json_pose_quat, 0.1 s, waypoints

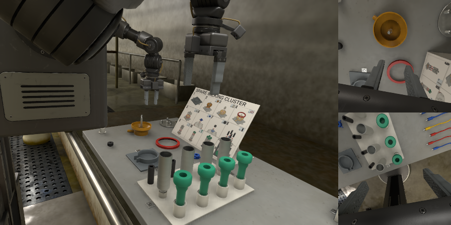R 373 -102 379, 0 0 -100, 0 -100 0, 110. L 475 463 186, 0 0 -100, 100 1 0, 40. Base. Camera 63 -543 460, 44 85 -29, 89 -44 7
{"right": {"position": [0.373, -0.102, 0.379], "rotation": [0.000, -1.000, 0.000, 0.001], "gripper": 0.110}, "left": {"position": [0.475, 0.463, 0.186], "rotation": [0.001, 0.703, 0.712, -0.001], "gripper": 0.040}, "base": [0.000, 0.000, 0.000]}

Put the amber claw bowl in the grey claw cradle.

{"right": {"position": [0.373, -0.103, 0.379]}, "left": {"position": [0.448, 0.515, 0.137], "rotation": [0.001, 0.832, 0.554, -0.001]}}
